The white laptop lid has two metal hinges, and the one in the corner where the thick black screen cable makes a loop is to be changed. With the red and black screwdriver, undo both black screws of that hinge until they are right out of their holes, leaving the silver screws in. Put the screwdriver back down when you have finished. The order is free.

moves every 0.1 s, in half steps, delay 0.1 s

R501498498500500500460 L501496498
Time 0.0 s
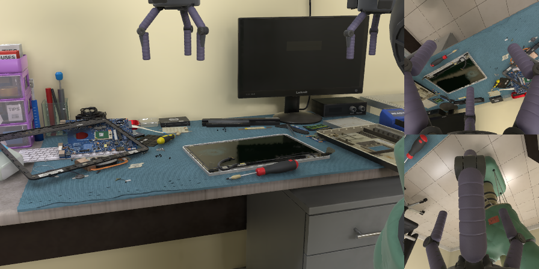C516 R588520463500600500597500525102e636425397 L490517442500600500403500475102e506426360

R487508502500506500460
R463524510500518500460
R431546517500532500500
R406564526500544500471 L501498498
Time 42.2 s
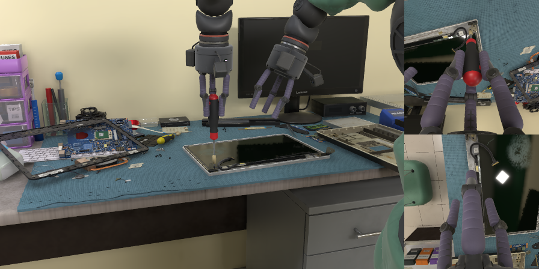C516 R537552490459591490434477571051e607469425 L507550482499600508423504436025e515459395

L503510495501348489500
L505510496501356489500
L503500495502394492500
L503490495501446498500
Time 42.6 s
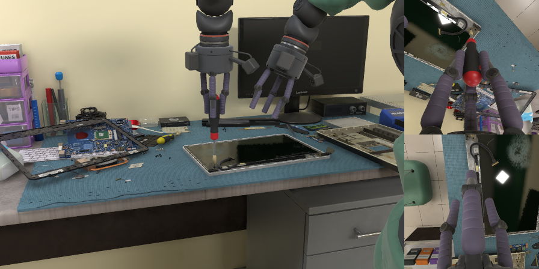C516 R537552490459591490434477571051e607469425 L507550481499600508493507401025e515459394

L502486496501520503500
L499484497498582508500
L501486498497622510500
L500490500499640511500
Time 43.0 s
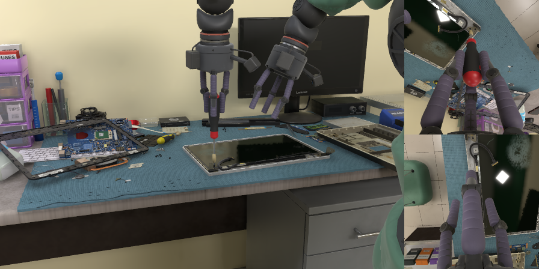C516 R537552490459591490434477571051e607469425 L507549481498600508482507402025e515458394

L499494502499646511500
L499496502498648512500
L501496503498650512500
L504496502498650512500
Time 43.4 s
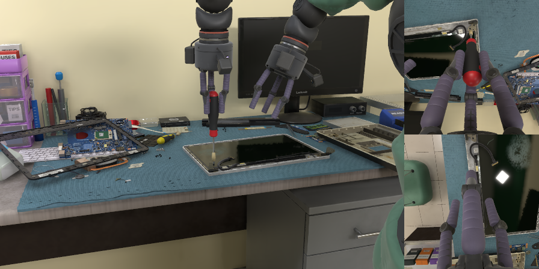C516 R537552490459591490434477571051e607469425 L506548482498600508417503444025e515457394

L504496502498650512500
L504496502498650512500
L504496500498650512500
L504496500498650512500
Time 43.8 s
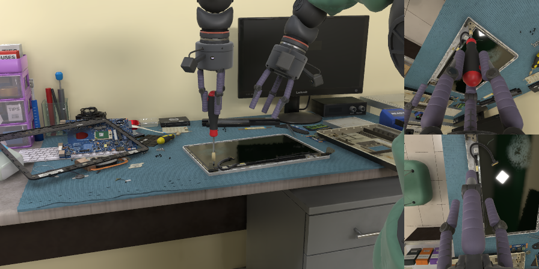C516 R537552490459591490434477571051e607469425 L507548482498600508403496524025e515457395

L504496500499650511500
L505496498496650512500
L506498497496650512500
L506496497498650512500
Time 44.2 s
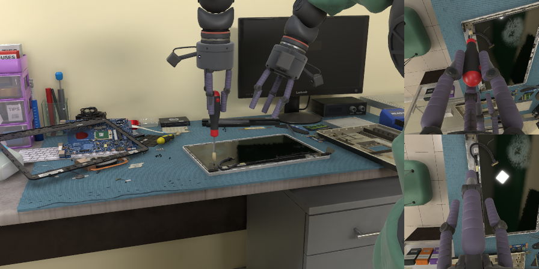C516 R537552490459591490434477571051e607469425 L507548482498600508452492587025e515457395

L506496497499650511500
L505498496499650511500
L503498495498650512500
L503500495498650512500
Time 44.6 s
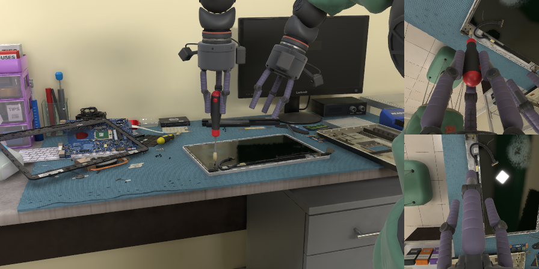C516 R537552490459591490434477571051e607469425 L508548482498600508533493594025e515456395

L503498495498650512500
L504498493497642510500
L503498495498604508500
L502498496498560504500
